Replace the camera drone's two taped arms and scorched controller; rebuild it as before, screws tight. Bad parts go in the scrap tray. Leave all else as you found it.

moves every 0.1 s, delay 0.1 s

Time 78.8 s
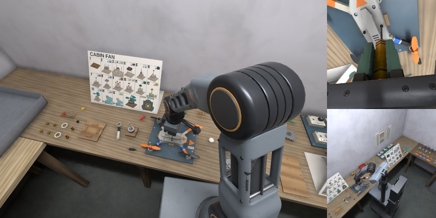C552 R512656339499600500456500410016e534543287 E508552

R500502500500502500500
hold
hold
R500500500500477500500
R500500500500454500500
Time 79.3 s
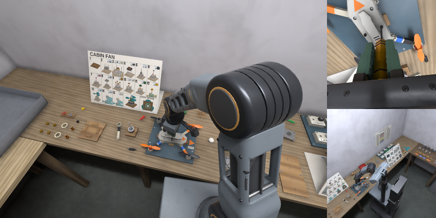C552 R512657339500600500456500410016e534544288 E508552

R500500500500445500500
R500500500500444500500
R500500500500444500500
R500500500500445500500
R500500500500445500500
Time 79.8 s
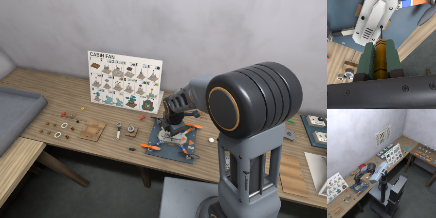C552 R512657339500600501553501415016e533544288 E508552

R500500500500444500500
R500500500500444500500
R500500501500444500500
R500500500500445500500
R499500500500445500500
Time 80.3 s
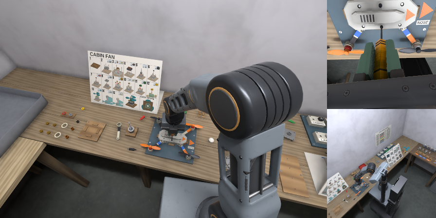C552 R512657339499600501600501503016e534544288 E508552

R499500500500444500500
R500500500500444500500
R500500500500444500500
R500500500500444500500
R500500499500444500500
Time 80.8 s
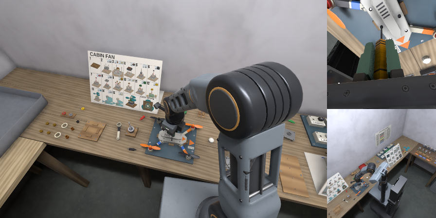C552 R512657339499600501548500587016e533544288 E508552

R500500499501445500500
R500500499501445500500
R500500500500444500500
R501500500500444500500
R501500500500444500500
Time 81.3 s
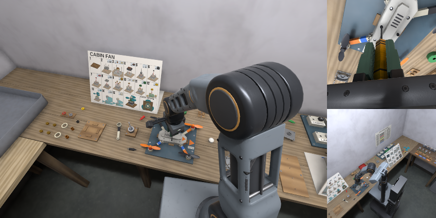C552 R512657339499600501449499586016e534544287 E508552

R501500500501444500500
R500500500500444500500
R500500500500445500500
R501500500500449500500
R501498500
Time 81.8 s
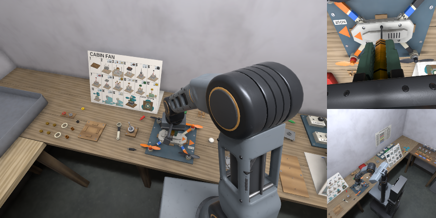C552 R512657339499600500400499501016e534544288 E508552

R500496500500500500500
R500496500500527500500
R500498500500545500500
R500499500500552500500
R499500500500553500500
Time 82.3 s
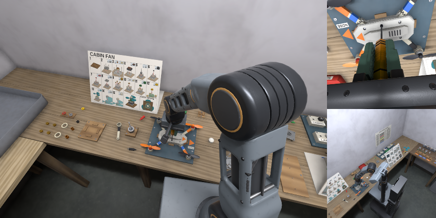C552 R512656339499600501405499532016e534543287 E508552

R499500500500553500500
R500500500500554500500
R500500500500554500500
R500500500499554500500
R500500500499554500500
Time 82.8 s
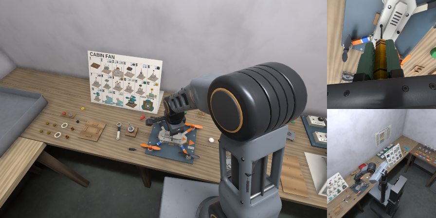C552 R512656339499600501475499597016e534543287 E508552

R500500501500554500500
R500500501500554500500
R500499500500554500500
R500499500500554500500
R500500500500553500500
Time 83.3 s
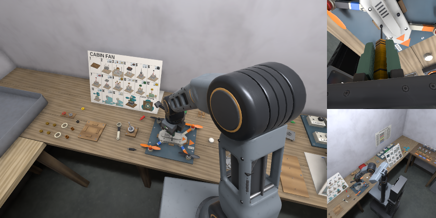C552 R512656339500600501569500573016e534543287 E508552

R500501500500554500500
R500501500500550500500
R500502500500532500500
R500503500
hold
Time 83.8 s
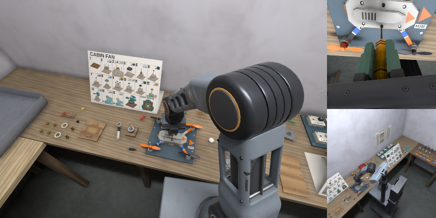C552 R512657339500600501600500503016e534544287 E508552

R500501500
hold
hold
R500500500500479500500
R500500500500458500500
R500500500500449500500
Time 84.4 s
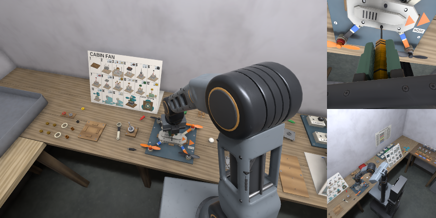C552 R512657339500600501597500524016e533544288 E508552

R500500500500448500500
R500500500500448500500
R500500500500448500500
R500500500500448500500
R500500500500449500500
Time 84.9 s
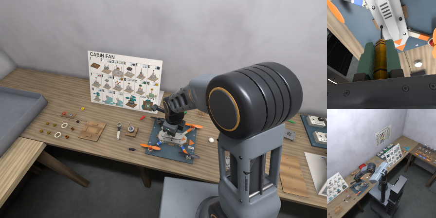C552 R512657339499600501535499594016e533544288 E508552

R500500500501449500500
R501500500501448500500
R501500500500448500500
R500500499500448500500
R500500499500448500500
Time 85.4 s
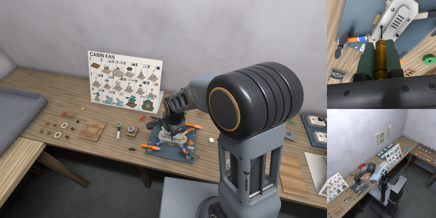C552 R512657339499600501444499583016e534544287 E508552

R500500499500452500500
R501498500
R500496500500501500500
R500496500500528500500
R500498500500548500500
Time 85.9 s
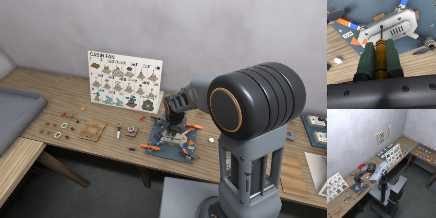C552 R512656339499600501415499552016e534543287 E508552

R500499500500556500500
R500500501500556500500
R499500501500556500500
R500500501500557500500
R500500500499558500500
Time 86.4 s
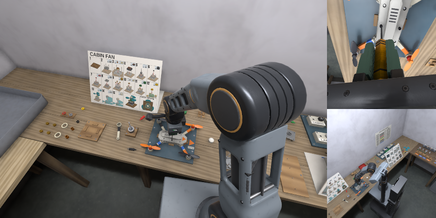C552 R512656339500600501500499600016e534543287 E508552

R500500500499557500500
R500500500500557500500
R500500500500557500500
R500499500500557500500
R501500501500557500500
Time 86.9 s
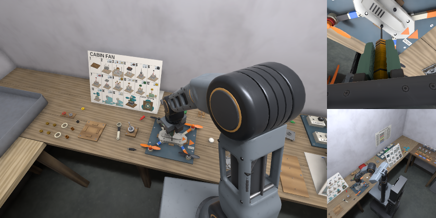C552 R512656339500600501588500548016e534543287 E508552

R501500500500557500500
R501500500500558500500
R500499500500558500500
R500499500500557500500
R500500500500557500500
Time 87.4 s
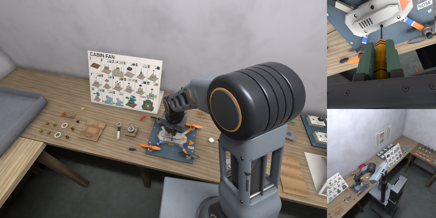C552 R512656339500600501584500446016e534543287 E508552

R501500499500557500500
R501500499500557500500
R500501500500553500500
R500503500500534500500
R500504500
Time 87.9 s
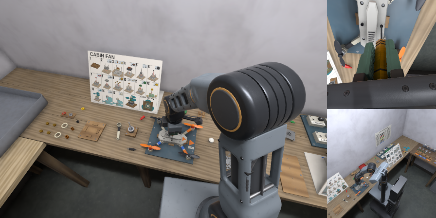C552 R513656339500600500500500400016e534543287 E508552

R500502500500502500500
hold
hold
R500500500500476500500
R500500500500452500500
R500500500500443500500
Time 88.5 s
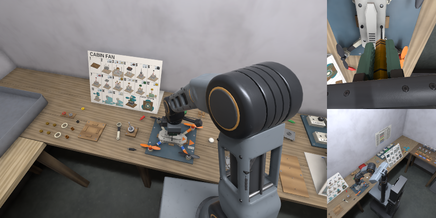C552 R513657339500600500509500400016e534544288 E508552

R500500500500443500500
R500500500500443500500
R499500500500443500500
R499500500500443500500
R500500500500443500500
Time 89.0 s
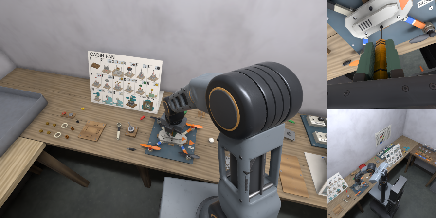C552 R512657339500600501591500459016e533544288 E508552

R500500500500443500500
R500500500500443500500
R500500500500443500500
R500500500500443500500
R500500500500443500500
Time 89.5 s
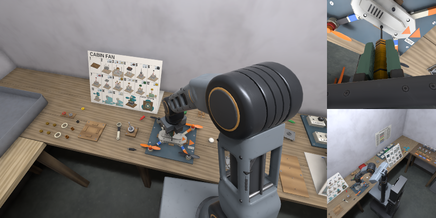C552 R512657339500600501580500560016e534544288 E508552

R500500500500443500500
R500500499500442500500
R500500499500442500500
R500500500501443500500
R500500500501443500500
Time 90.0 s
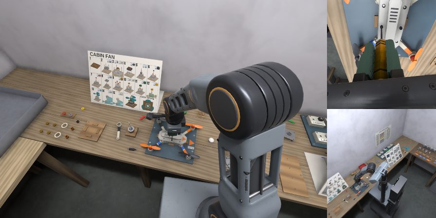C552 R512657339499600501486499599016e534544287 E508552

R501500500500442500500
R501500500500442500500
R501500500500443500500
R500500499500447500500
R500499500500466500500
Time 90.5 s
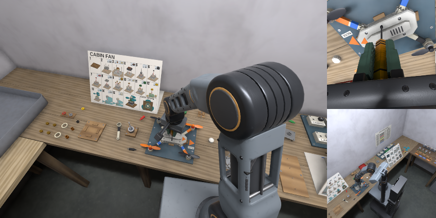C552 R512657339499600501406499535016e534544287 E508552

R500498500
R500497500
R500497500500500500500
hold
hold
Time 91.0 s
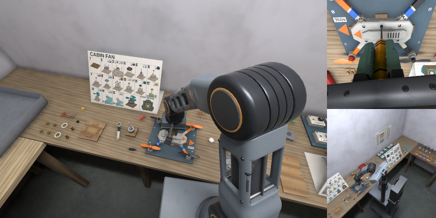C552 R512656339499600501400499506016e534543287 E508552

hold
R500496500
R501491501500503500500
R505483510500523500500
R509479521500544500500
R515482535500553500500
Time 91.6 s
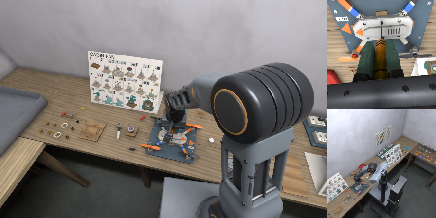C552 R513652341499600501402499520016e535542285 E508552

R520488545500555500500
R522494550500556500500
R522498551500555500500
R522500551500555499500
R523500551500556499500
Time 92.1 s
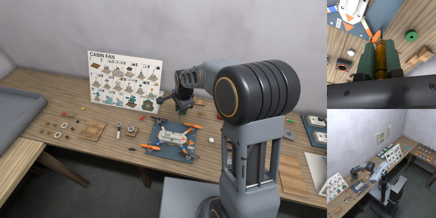C552 R523646364499600501465499594016e538548296 E508552

R523500551500556500500
R522501551501555500500
R522503551501555500500
R522504550501555500500
R520507546500555500500
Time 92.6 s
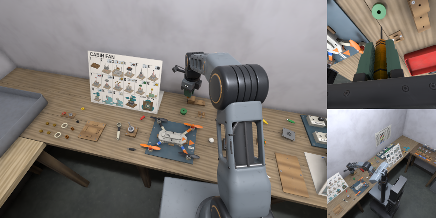C552 R536646391500600501563500578016e542563314 E508552

R517511540500556500500
R512515528501556499500
R507516517501552499500
R503510508501532500500
R501504503500511500500
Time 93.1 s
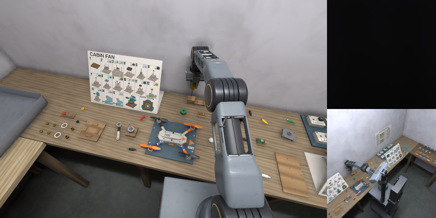C552 R544652409500600501599500487016e545583326 E508552

R500500500500502500500
hold
hold
R500505499
R500509498
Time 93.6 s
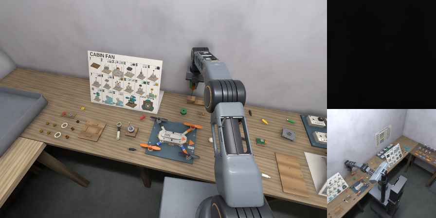C552 R544653410500600501597500477016e546585327 E508552

R500507498
hold
hold
hold
R499501500
R499502500
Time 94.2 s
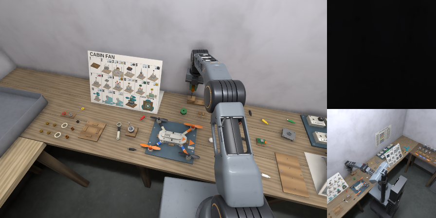C552 R544655409500600501597500477016e546585327 E508552

R500504500
R500505500500500501500
hold
hold
hold
